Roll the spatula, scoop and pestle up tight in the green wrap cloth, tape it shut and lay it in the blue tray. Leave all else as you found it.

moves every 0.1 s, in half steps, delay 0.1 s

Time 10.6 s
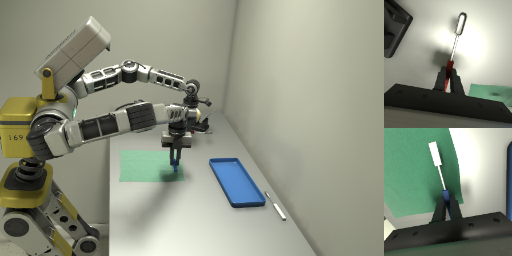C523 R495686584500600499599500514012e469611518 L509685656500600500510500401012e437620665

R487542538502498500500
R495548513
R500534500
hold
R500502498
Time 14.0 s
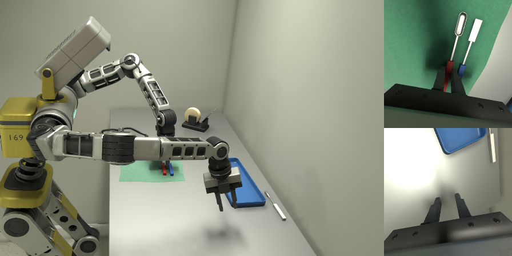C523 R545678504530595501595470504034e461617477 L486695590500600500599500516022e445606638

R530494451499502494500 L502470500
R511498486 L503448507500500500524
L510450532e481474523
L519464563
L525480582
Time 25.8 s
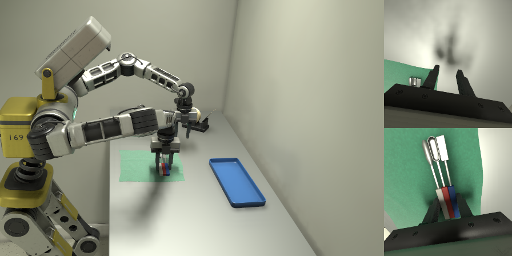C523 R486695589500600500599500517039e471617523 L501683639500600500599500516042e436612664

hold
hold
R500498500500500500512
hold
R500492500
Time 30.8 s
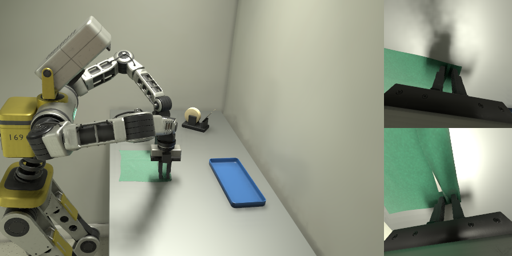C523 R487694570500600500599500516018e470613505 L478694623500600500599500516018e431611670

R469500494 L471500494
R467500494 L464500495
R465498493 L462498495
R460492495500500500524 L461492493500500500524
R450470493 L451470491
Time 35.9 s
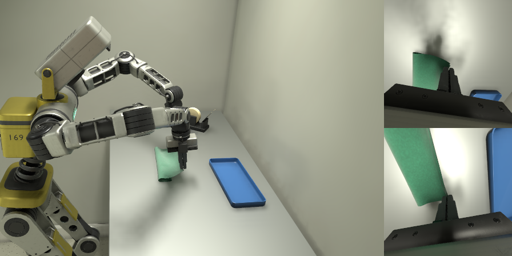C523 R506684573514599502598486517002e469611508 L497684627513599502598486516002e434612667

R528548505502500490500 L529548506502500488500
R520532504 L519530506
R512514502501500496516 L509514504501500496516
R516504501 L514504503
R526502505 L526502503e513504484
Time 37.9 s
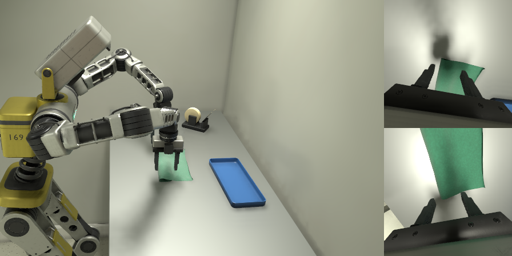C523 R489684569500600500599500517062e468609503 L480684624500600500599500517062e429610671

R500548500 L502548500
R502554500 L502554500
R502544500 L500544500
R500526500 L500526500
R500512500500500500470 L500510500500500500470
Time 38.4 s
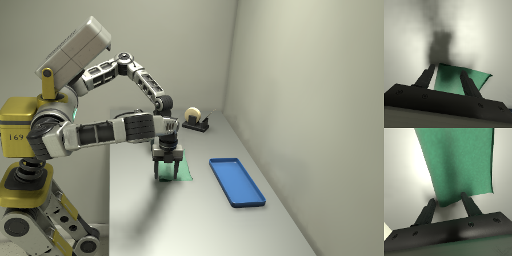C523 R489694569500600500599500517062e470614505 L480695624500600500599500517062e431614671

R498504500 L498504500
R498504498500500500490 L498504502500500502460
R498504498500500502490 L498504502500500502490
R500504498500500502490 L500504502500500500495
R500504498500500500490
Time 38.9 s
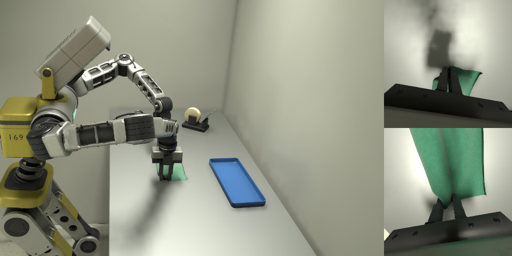C523 R489696569500600500599500516022e470615505 L480696624500600500599500517008e431615671

R498504498500500500490 L498504502
R499504496500500502494
R498504498500500502494
hold
hold
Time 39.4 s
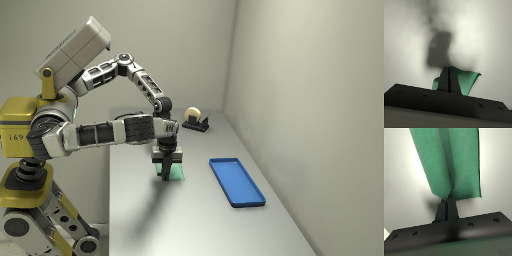C523 R489696569500600501599500516004e470615504 L480696624501600500599499517003e431615671

hold
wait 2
R487468493 L486468501
R471436493 L470436498e474464509
R447428490e477448479 L447428492e463456515
R427440486 L425440488e456464520
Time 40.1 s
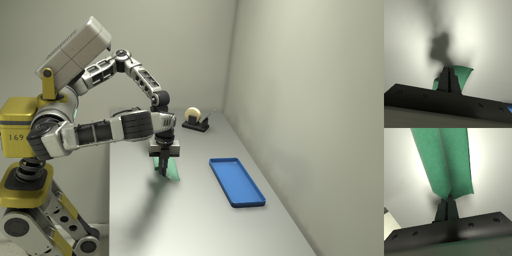C523 R482685568500600501599500517004e467608501 L473685623501600500599499517003e426609673

R417446485 L417448487e453470522
R417452485 L417454487e456474520
R433472488 L433470489
R459494492 L458492494
R508520501 L508520501
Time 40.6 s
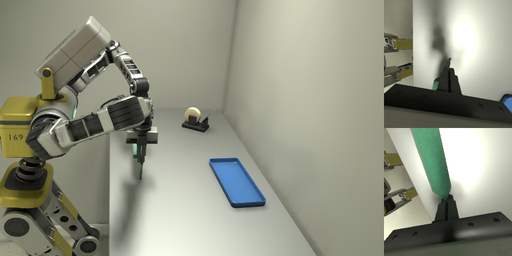C523 R464676565500600501599500517004e462599496 L455675620501600500599499517003e415603678

R551538510 L551540508
R573542512 L573544514
R579536513 L579536515
R577532512 L577530512e539518475
R575530510 L575530512e538516472
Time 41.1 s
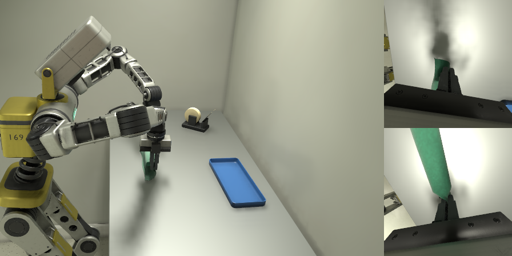C523 R480684568499600500599501516004e467606499 L470685623500600500599500517003e424608675

R569530511 L571530513
R563532512 L563530512
R555532508 L555532510
R544530506 L543530508
R526518505 L526518505
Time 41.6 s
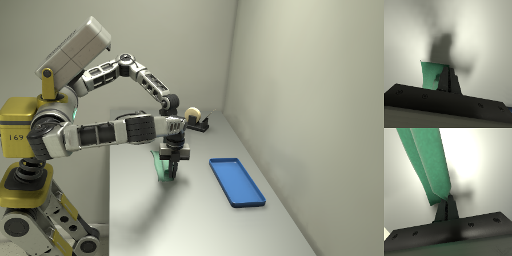C523 R497693570499600500599501516004e471615506 L487693626500600500599500517003e433614668

R510504502500500498519 L510502502500500500519
R502496500
R500494498498500500528 L500494500500500500528
R500486500 L500486500
R500474502e494480499 L500474500
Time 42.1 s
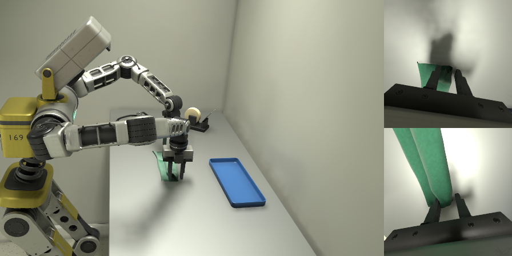C523 R499693571500600500599500516034e471617508 L490693626500600500599500517034e435616667

R500460500 L498460500
R492454499500500500508 L492454499500500500508
R460468495 L461468491
R423486488 L424486484
R407494485 L408494483e460476527
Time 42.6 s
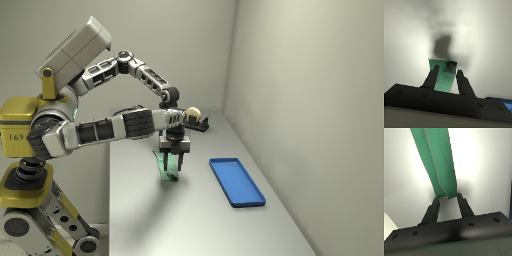C523 R490684569500600500599500516042e468609503 L481684624500600500599500517042e429610671

R405496486 L406496480
R405498484e484472479 L406498480
R405496484e483470483 L406498482
R405496484e486476489 L408496481
R413496486e489480494 L414496482
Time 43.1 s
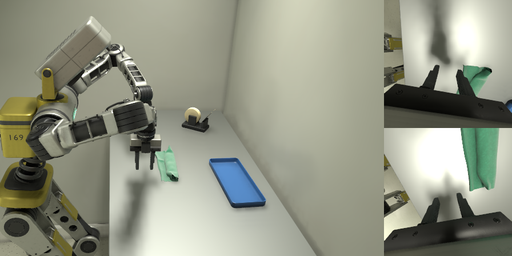C523 R466683566501600500599500516042e465603498 L457683620501600500599500517042e421606676

R447498492e494490497 L447498488
Re498496500 L482500497
hold
hold
B501500500
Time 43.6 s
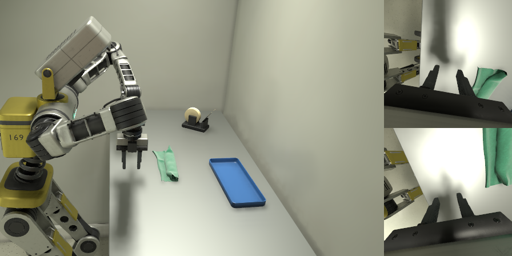C523 R457683564500600500599500516042e463600498 L448683618500600500599500517042e417605678

B509500500
B524500500
B539500500
B549500500
B550500500
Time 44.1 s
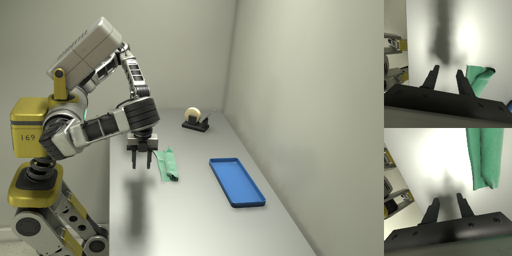C523 R472683567500600500599500516042e478600501 L463683620500600500599500517042e432605681

B544500500
B531500500
B514500500
hold
hold
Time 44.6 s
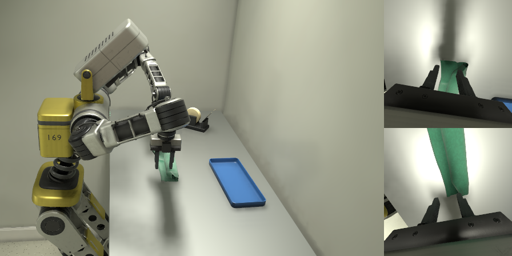C523 R486683570500600500599500516042e492600503 L477683623500600500599500517042e446605684

hold
hold
hold
hold
R498534498 L487532493
R499566494 L476564489
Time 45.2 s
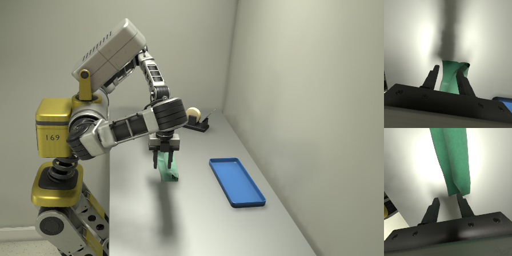C523 R485683570500600500599500516042e492600503 L476683623500600500599500517042e445605684

R499564496 L479564492
R500544498 L493546497
R504524501 L502524500
R512508502500500500488 L512508502500500500488
R516506501 L516504503
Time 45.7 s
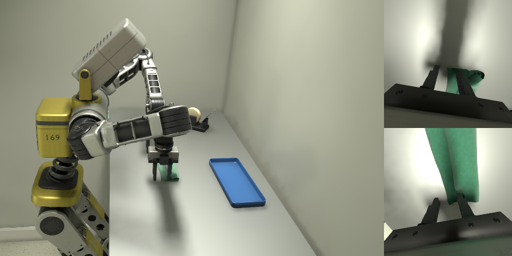C523 R486695569500600500599500516036e495607506 L473696621500600500599500517042e451610683

R516506501500500502487 L516504503500500502481
R516506501 L516504503
R512506500500500502492 L512504502500500500491
R510506500500500502492 L509504504500500500491
R506506501498500500495 L507504503500500500495
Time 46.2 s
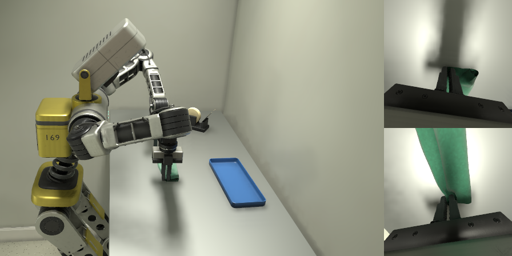C523 R490695569500600500599500517007e496608505 L477696622500600500599500517007e451611682

R506504501 L506504501
R504502499 L504502501e503494494
R502490498500500502500 L504490501
R502478500 L504478501
R502480500 L500480502
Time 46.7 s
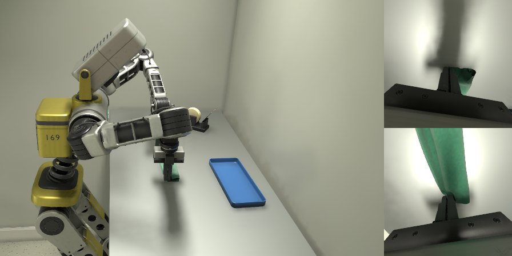C523 R491695570500600500599500517002e496607505 L478695622500600500599500517002e451609682

L500492502
hold
hold
hold
R502488500 L504484501
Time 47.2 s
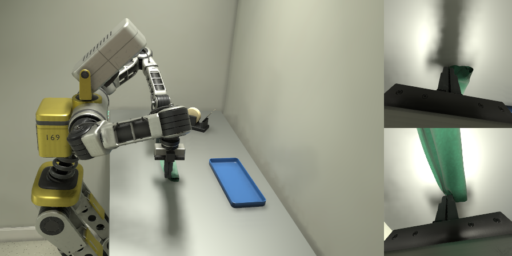C523 R491692570500600500599500517002e495606505 L478692622500600500599500517002e450609682

R504476499 L509470504
R510476500e493488495 L519474506
R518484501e494490497 L529486507
R524494502 L535498507
R526502503 L535506507
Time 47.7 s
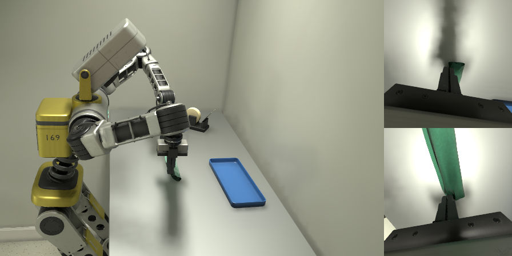C523 R495688570500600500599500517002e494604503 L485687624500600499599500517002e450608682

R528508503 L535510507
R528510505 L535510507
R526514505 L533514506
R524518502 L531518506
R522520504 L531522506e517504487
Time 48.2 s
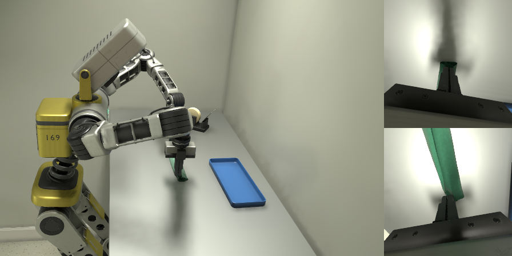C523 R501690571500600500599500517002e495607505 L493690625500600500599500517002e453610680

R516522503 L529522506e517506487
R510516502 L520514504
R504508501500500500514 L506508501500500500514
hold
R496502499500500500513 L496502499502500500513
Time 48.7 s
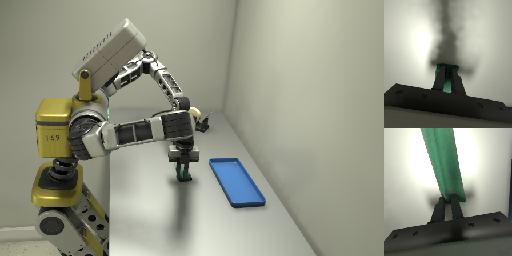C523 R504694571500600500599500517016e497610506 L498694626500600499599500517016e456612678

R494500499 L494500499
R492500499502500498500 L492500499
R496500499512500500500 L494498499
R498500502524500504500 L498490500
R500500502528500505500 L500464500
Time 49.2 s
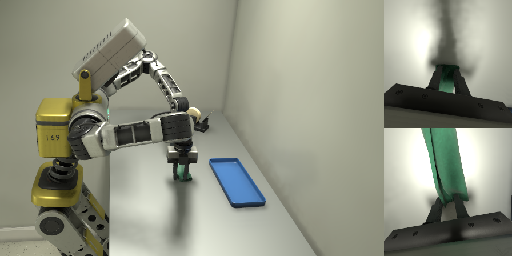C523 R503694571499600506599500517029e496610503 L497694626500600500599500517028e456611678

R500500502528500505500 L503442505500502500517
R500500502528500505500 L518440534498508498500
R500500502528500505500 L537450566499516494500
R500498502528500505500e485524450 L548458582501520494500
R500498500528500505500 L549460584501520494500
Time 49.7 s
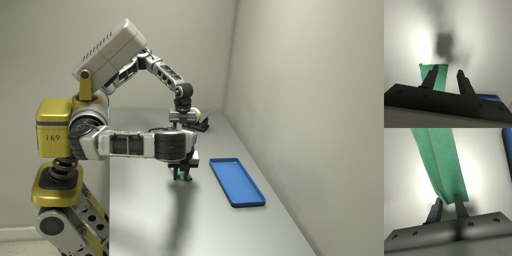C523 R503694572495595532599500517029e494617489 L502680636503600500600497509045e450609683

R500500500528500505500 L549462585501520494500
R500498502528500505500 L549462586501520494500
R500498502529500506500 L549462586501520494500e491502506
R498498502529500506500 L549462584500522492500e495500503
R498496500528500503500 L549462584500522492500
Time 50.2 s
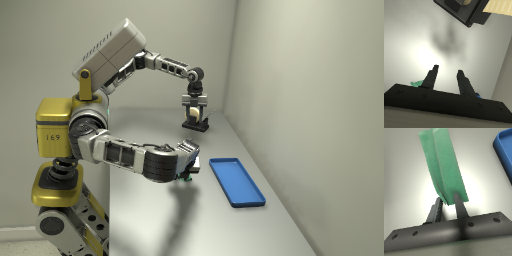C523 R503694572490580559599500517029e487628474 L517668662509600498599491487045e444610687

R500496500528500505500 L549464586501520494500
R500496500528500505500 L551462585499520494500
R500496500528500505500 L550462581499522494500
R500496500526500505500 L545466576499520494500
R502498498524500504500 L542470571499518494500
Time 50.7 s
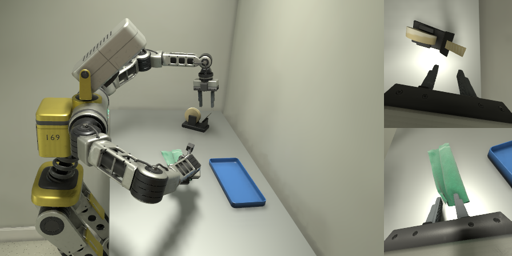C523 R503692572487564576599500517029e482637468 L529659683514599495594485470045e449612685

R502498498518500503500 L531476553501512494500
R500498500 L516490523
hold
L500500500
L500500500500500500500
